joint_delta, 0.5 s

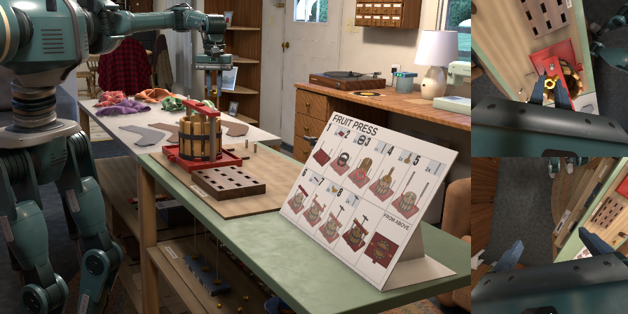R joints -23 135 52 99 -46 99 -138, 382 -250 520, 0 0 -100, 0 100 0, 110. L joints 100 68 -101 111 -87 87 -29, 418 317 260, 0 0 -100, -95 -30 0, 19. Torso joints 485. Base. Camera 1194 -1125 519, -42 86 -28, 90 44 1

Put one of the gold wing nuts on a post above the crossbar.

R500499500500500500500500 L484477500503492483491481 B500500500
